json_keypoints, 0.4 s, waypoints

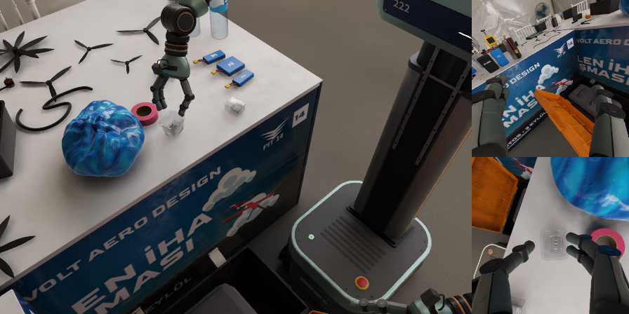R 438 -478 96, 39 23 -89, 35 -93 -9, 49, tips 0 -34 146, 12 32 147, -12 33 147. L 513 255 90, 83 -48 -29, -56 -74 -36, 126, tips 0 75 145, 12 -74 147, -12 -74 147. Camera 826 260 862, -41 -49 -77, -76 65 -1
{"right": {"points": [390.3, -505.7, 202.9, 425.4, -445.8, 99.1, 449.7, -510.5, 93.2], "thumb": [0.0, -33.6, 145.6], "index": [11.5, 32.4, 146.6], "middle": [-11.5, 33.4, 146.8]}, "left": {"points": [413.5, 312.8, 124.6, 471.9, 200.8, 63.0, 553.7, 309.6, 116.1], "thumb": [0.0, 75.2, 145.4], "index": [11.5, -74.1, 146.5], "middle": [-11.5, -74.1, 146.5]}}

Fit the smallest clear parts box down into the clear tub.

{"right": {"points": [385.0, -471.0, 236.0, 420.0, -438.3, 120.5, 441.5, -504.5, 129.6], "thumb": [0.0, -33.6, 145.3], "index": [11.5, 32.7, 146.5], "middle": [-11.5, 33.4, 147.0]}, "left": {"points": [413.5, 313.1, 124.4, 471.9, 201.1, 62.9, 553.7, 309.9, 116.0]}}
